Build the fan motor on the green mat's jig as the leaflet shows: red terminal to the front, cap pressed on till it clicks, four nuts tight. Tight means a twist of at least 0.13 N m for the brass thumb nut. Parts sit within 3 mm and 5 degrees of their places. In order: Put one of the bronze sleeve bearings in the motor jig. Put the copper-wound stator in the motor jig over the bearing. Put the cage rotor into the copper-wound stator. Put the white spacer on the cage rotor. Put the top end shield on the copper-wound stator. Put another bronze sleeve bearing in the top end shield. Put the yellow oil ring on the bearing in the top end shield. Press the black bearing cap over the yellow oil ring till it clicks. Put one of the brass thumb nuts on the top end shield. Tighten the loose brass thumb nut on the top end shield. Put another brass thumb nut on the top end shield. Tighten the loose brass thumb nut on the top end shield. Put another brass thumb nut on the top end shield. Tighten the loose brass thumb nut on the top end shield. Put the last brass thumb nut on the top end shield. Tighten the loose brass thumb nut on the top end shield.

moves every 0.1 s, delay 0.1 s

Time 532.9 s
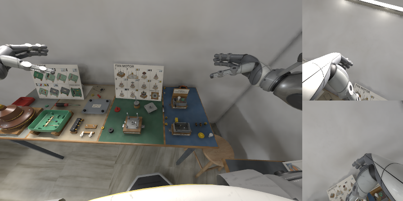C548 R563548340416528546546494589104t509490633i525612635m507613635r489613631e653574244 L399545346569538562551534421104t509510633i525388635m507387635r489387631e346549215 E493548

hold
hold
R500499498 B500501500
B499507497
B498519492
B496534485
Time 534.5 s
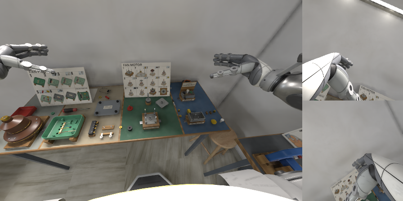C548 R563548340416529546546494589104t509490633i525612635m507613635r489613631e654574244 L400545346569538561551534421104t509510633i525388635m507387635r489387631e347549215 E493548

hold
hold
R500499499
hold
hold
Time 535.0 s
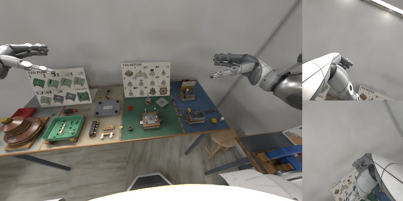C548 R563548340416528546546494589104t509490633i525612635m507613635r489613631e652574244 L399545346569538562551534421104t509510633i525388635m507387635r489387631e345549214 E493548

hold
hold
hold
hold
hold
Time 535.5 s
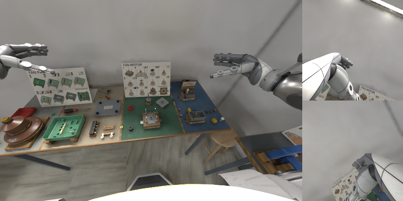C548 R563548340416528546546494589104t509490633i525612635m507613635r489613631e653574244 L399545346569538562551534421104t509510633i525388635m507387635r489387631e346549215 E493548

R499499498
R496498496499498503500
R492496493497496506500
R488494490496494510500e500497501
R483491487495492514500e500498502
